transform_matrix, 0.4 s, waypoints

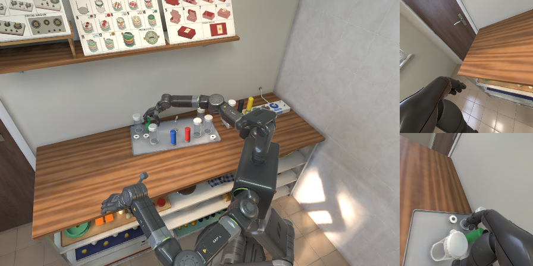R 699 -336 1002, 0 0 -100, 100 -3 0, 70, tips 15 4 125, 23 89 126, 7 89 125, -10 40 66, -22 39 59. L 511 340 1108, 0 0 -100, -100 0 0, 96, tips 15 12 123, 21 -106 124, 4 -106 125, -13 -107 122, -28 -104 102. Base. Camera 68 768 2064, 19 -71 -68, -95 -30 4
right matrix: 0.030 1.000 0.000 0.699 1.000 -0.030 -0.001 -0.336 -0.001 0.000 -1.000 1.002; gripper: 0.070; thumb: 0.015 0.004 0.125; index: 0.023 0.089 0.126; middle: 0.007 0.089 0.125; ring: -0.010 0.040 0.066; little: -0.022 0.039 0.059
left matrix: 0.001 -1.000 -0.002 0.511 -1.000 -0.001 0.000 0.340 0.000 0.002 -1.000 1.108; gripper: 0.096; thumb: 0.015 0.012 0.123; index: 0.021 -0.106 0.124; middle: 0.004 -0.106 0.125; ring: -0.013 -0.107 0.122; little: -0.028 -0.104 0.102
base: 0.000 0.000 0.000

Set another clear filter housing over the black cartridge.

right matrix: 0.029 1.000 0.001 0.700 1.000 -0.029 -0.002 -0.336 -0.002 0.001 -1.000 0.972; little: -0.021 0.039 0.058
left matrix: 0.001 -1.000 -0.003 0.511 -1.000 -0.001 0.001 0.340 -0.001 0.003 -1.000 1.108
